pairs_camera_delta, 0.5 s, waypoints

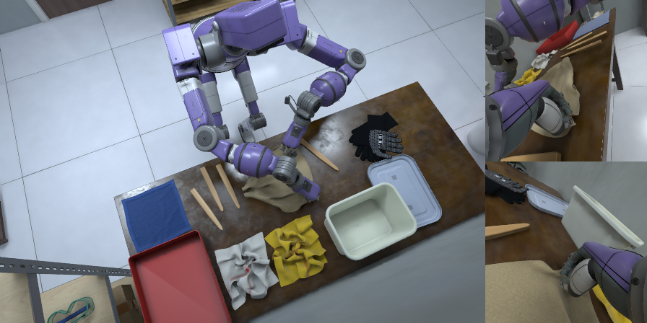R 248 125 1221, 3 37 93, 90 39 -19, 2, tips 16 42 121, 23 59 123, 6 59 123, -10 43 56. L 181 -61 1291, -1 38 93, 43 -83 35, 1, tips 16 -42 121, 23 -57 123, 6 -58 123, -10 -43 56. Base. Camera 1200, 0 -35 -94

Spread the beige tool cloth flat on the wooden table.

R: position x=-4 y=+1 z=+5 rotation rx=+0.2 ry=-0.6 rz=+0.2 grip=-1 thumb thumb_x=+1 thumb_y=+5 thumb_z=-1 index index_x=-1 index_y=-6 index_z=+0 middle middle_x=+0 middle_y=-5 middle_z=+0 ring ring_x=+0 ring_y=-1 ring_z=+0 | L: position x=-1 y=+3 z=+3 rotation rx=+0.3 ry=+0.1 rz=+0.0 grip=-1 thumb thumb_x=+0 thumb_y=-6 thumb_z=-2 index index_x=+0 index_y=+4 index_z=+0 middle middle_x=+0 middle_y=+4 middle_z=+0 ring ring_x=+0 ring_y=+1 ring_z=+1 | base forward=+0 left=+0 turn_left=+0.0
